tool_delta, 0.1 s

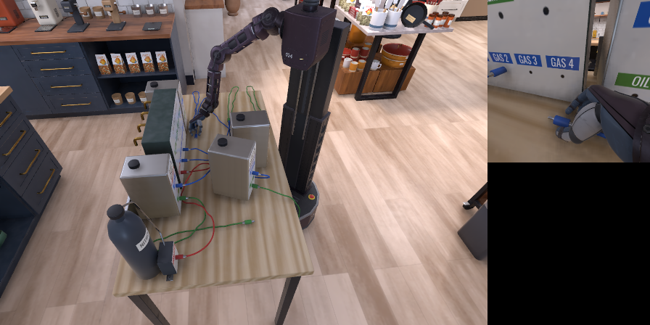R -275 952 1164, 3 75 -66, -100 -3 -8, 15, tips 12 20 105, 13 59 105, 6 37 62, -8 33 55, -18 33 50. Base. Camera 1830, 0 71 70, 100 0 0

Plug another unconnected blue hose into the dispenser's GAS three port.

R494499508500500500501t500500500i500500500m500500500r500501499l500500500 B500500500
